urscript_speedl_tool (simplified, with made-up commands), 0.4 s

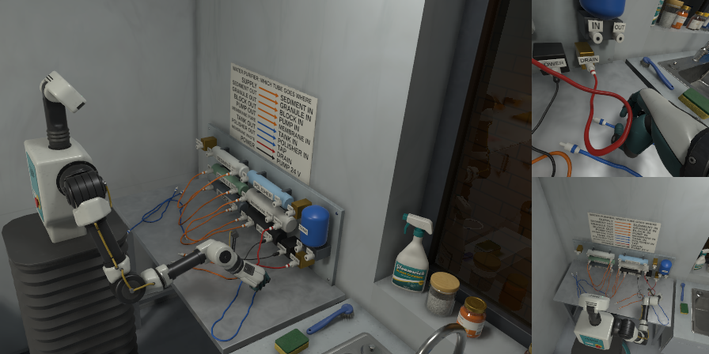R 16 1108 1390, 10 91 41, 97 0 -23, 5, tips 18 33 106, 18 62 107, 6 43 74, -10 40 66, -21 39 59. Base. Camera 1970, 2 44 90, 100 -5 0

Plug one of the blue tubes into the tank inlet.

speedl(in_tool([0.018, 0.001, 0.105, 0.00, 0.00, 0.00]), a=5)
rq_move(242)
set_thumb([0.000, 0.000, 0.000])
set_index([0.000, 0.000, 0.000])
set_middle([0.000, 0.000, 0.000])
set_ring([0.000, 0.000, 0.000])
set_little([0.000, 0.000, 0.000])
set_base([0.000, 0.000, 0.000])
